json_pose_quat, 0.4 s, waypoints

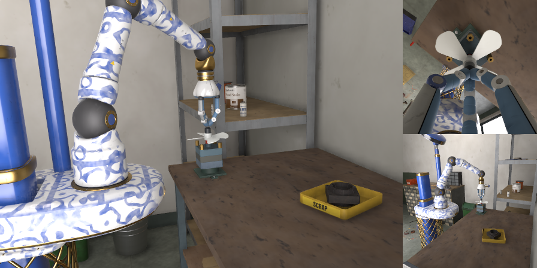R 426 250 190, 0 0 -100, 27 -96 0, 0, tips 0 -7 147, 6 3 147, -6 3 147. Base. Camera 117 -959 420, 22 95 -21, 97 -24 -5
{"arm": {"position": [0.426, 0.250, 0.190], "rotation": [0.001, -0.990, -0.138, 0.002], "gripper": 0.000, "thumb": [0.000, -0.007, 0.147], "index": [0.006, 0.003, 0.147], "middle": [-0.006, 0.003, 0.147]}, "base": [0.000, 0.000, 0.000]}

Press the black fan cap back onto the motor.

{"arm": {"position": [0.426, 0.250, 0.187], "gripper": 0.035, "thumb": [0.000, -0.025, 0.146], "index": [0.022, 0.013, 0.146], "middle": [-0.022, 0.013, 0.147]}}
